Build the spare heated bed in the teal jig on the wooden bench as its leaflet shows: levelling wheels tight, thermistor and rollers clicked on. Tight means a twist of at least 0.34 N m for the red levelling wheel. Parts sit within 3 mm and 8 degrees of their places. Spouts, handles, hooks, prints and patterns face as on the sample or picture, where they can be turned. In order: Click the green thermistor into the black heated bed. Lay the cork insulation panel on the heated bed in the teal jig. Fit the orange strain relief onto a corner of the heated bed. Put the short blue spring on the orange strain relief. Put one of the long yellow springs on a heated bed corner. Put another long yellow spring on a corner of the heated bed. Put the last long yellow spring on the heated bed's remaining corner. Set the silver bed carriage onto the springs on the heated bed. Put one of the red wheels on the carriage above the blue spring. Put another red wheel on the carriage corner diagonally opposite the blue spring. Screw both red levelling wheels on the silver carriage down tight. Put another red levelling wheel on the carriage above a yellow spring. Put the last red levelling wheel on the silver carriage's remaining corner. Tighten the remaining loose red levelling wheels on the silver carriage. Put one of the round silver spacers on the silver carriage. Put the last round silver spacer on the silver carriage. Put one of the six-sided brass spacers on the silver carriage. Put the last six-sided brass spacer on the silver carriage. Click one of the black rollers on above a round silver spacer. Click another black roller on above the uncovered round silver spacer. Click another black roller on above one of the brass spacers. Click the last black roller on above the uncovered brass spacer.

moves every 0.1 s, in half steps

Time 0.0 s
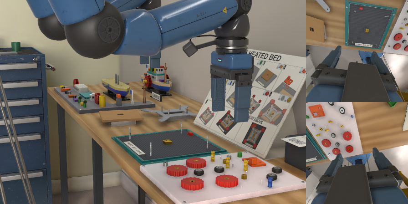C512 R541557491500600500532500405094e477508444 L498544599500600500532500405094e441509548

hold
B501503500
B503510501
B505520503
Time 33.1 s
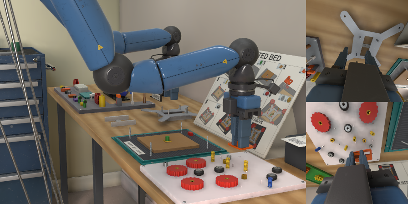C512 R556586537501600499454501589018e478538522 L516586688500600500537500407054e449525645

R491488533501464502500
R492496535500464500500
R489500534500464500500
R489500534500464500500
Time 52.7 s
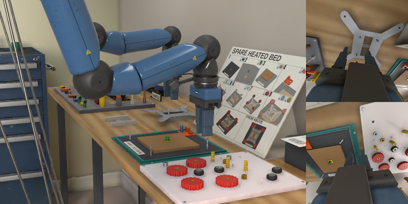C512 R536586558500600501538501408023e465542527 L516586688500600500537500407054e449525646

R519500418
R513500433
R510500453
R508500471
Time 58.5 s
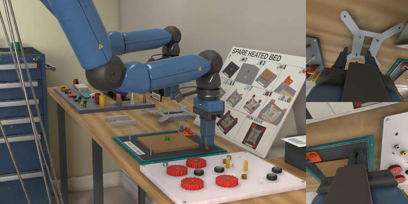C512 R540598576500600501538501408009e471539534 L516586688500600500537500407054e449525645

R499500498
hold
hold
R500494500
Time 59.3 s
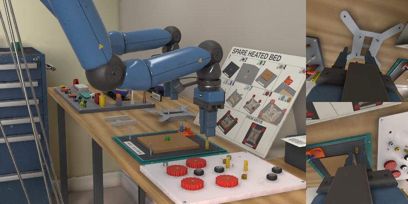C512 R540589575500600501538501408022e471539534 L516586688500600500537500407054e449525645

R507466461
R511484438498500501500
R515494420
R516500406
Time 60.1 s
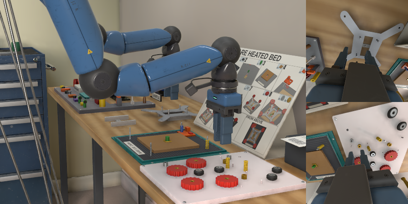C512 R546586540500600500538501408022e469541522 L516586688500600500537500407054e449525645

R512500440
R509500456
R505500473
R501500487
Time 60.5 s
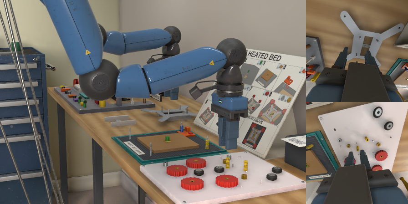C512 R547587532500600500538500408022e470541519 L516586688500600500537500407054e449525645

hold
R499498498
hold
R500500500
R500506500
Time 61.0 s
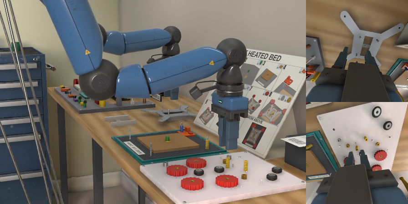C512 R548587531500600500538500408022e470541519 L516586688500600500537500407054e449525645

R500516500
R500528500
R501538502
R501538502499500498500
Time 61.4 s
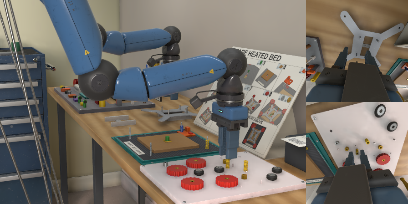C512 R548594531500600500538500408022e469542519 L516586688500600500537500407054e449525645

R500528500
R499514498
hold
R500500500
R500500500500500500478
hold
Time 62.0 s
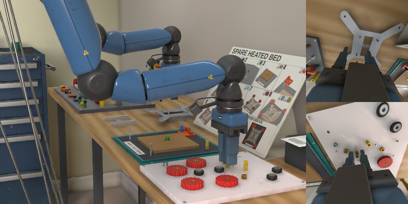C512 R548597531500600500538499408022e469542519 L516586688500600500537500407054e449525645

hold
hold
hold
hold
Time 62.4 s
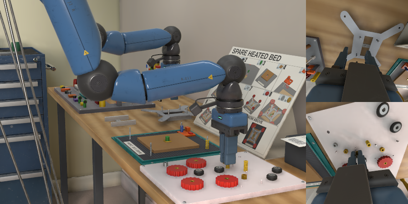C512 R548597531500600500538499408009e469542519 L516586688500600500537500407054e449525645

hold
hold
R500488500
R498474501
R495456504
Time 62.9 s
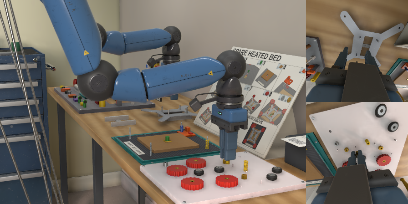C512 R548593531501600500538499408009e469542519 L516586688500600500537500407054e449525645

R491446510
R477454525
R458472543
R443488560
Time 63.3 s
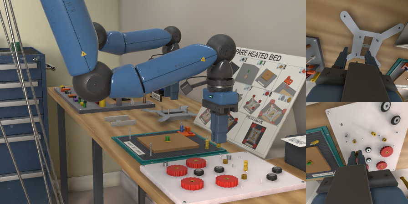C512 R541584539501600499538499408009e466543520 L516586688500600500537500407054e449525645

R435496571
R430500575
R430500575
R429500573
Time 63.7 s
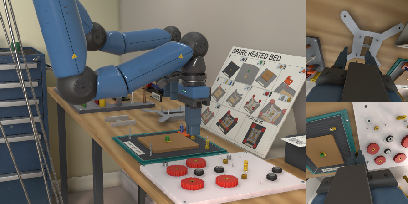C512 R526584555501600499538499408009e456545522 L516586688500600500537500407054e449525645

R429500573
R430500575
R430500575
R432500575
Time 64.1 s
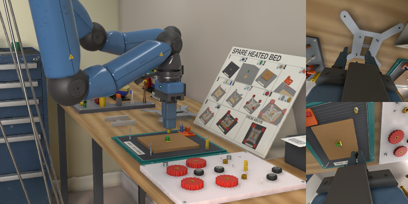C512 R510584572501600499538499408009e450546523 L516586688500600500537500407054e449525645

R430500575
R430500575
R432500575
R435500571
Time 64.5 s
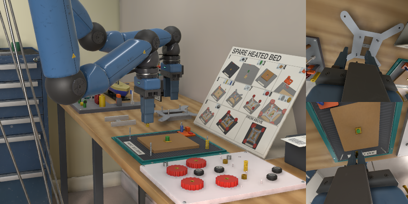C512 R494584588501600499538499408009e449545525 L516586688500600500537500407054e449525645

R440500567
R450500555
R462500542
R476502528
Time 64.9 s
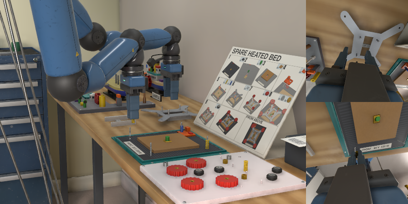C512 R484584599501600499538499408009e448545530 L516586688500600500537500407054e449525645

R487504516501500502500
hold
hold
R500500500
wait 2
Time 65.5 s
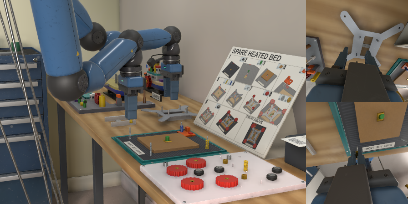C512 R483585601500600500538500408009e449545531 L516586688500600500537500407054e449525645

R497508499
R495514498
R495516498
R497516497
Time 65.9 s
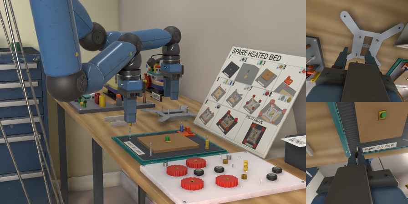C512 R482588600500600499538500408009e448545530 L516586688500600500537500407054e449525645

R499518498502500499500
R500524500
R500532500
R500538500
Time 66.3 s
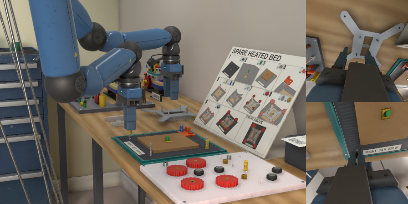C512 R482594600500600500538500408009e447545529 L516586688500600500537500407054e449525645

R500532500
R500520500
hold
hold
R500500500500500500513
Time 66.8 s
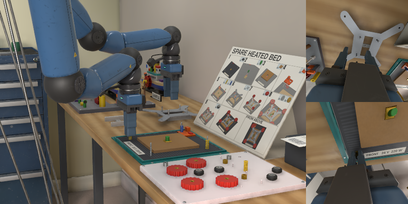C512 R482598600500600500538500408009e447545528 L516586688500600500537500407054e449525645

hold
hold
hold
hold
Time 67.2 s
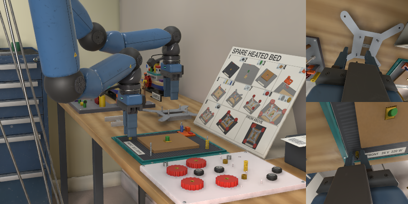C512 R483598600500600500538500408022e447545528 L516586688500600500537500407054e449525645

hold
R497498499
R497488499
R500476500
R504458499
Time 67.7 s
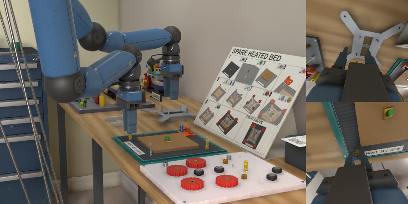C512 R482594600500600500538500408022e447545528 L516586688500600500537500407054e449525645

R508446493
R522456479
R537474463
R554490446
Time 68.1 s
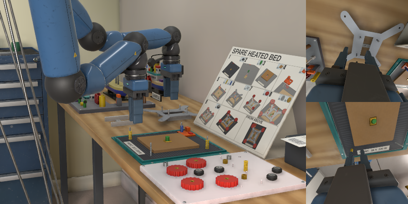C512 R489586594500600501538501408022e448545528 L516586688500600500537500407054e449525645

R567498432
R573500428
R573500428
R573502428
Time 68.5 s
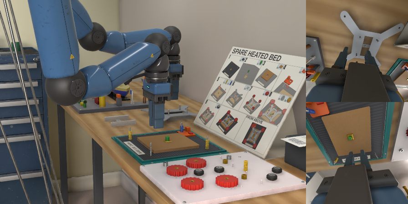C512 R505586578500600501538501408022e449546524 L516586688500600500537500407054e449525645

R575502427
R575500427
R573500426
R573500428
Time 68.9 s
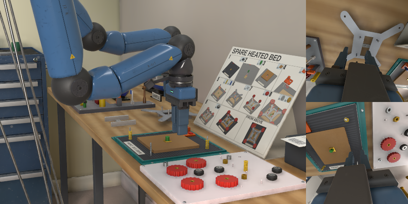C512 R521586562500600501538501408022e453545522 L516586688500600500537500407054e449525646

R575500427
R575500427
R575500427
R575500427
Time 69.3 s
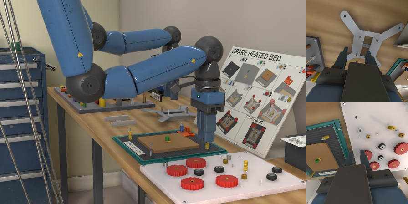C512 R538586546500600501538501408022e462544522 L516586688500600500537500407054e449525645

R573500428
R571500433
R564500438
R553498448
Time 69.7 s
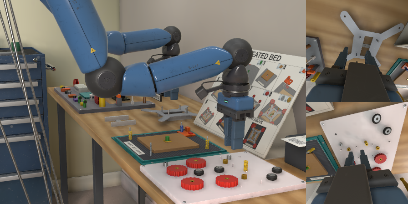C512 R553587531500600501538501408022e473540520 L516586688500600500537500407054e449525645

R540498459
R526498473
R515498484
R506500493
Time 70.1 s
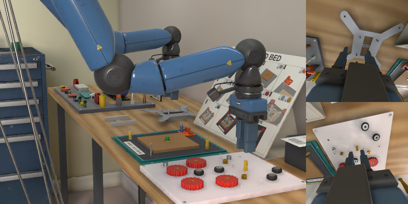C512 R558586526500600500538500408022e479538518 L516586688500600500537500407054e449525645

hold
hold
R500510500498500501500
R500522500
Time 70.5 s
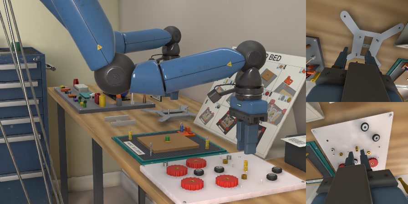C512 R558588526500600500538500408022e479538518 L516586688500600500537500407054e449525645

R501534502
R501540502
R500532500
R498520501
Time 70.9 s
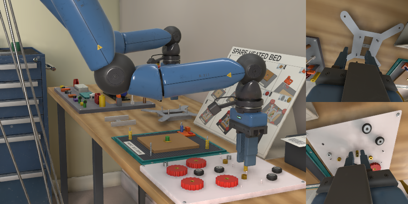C512 R558596526500600499538500408022e479538518 L516586688500600500537500407054e449525645

R498510501
R500502500
hold
R500498500500500500478
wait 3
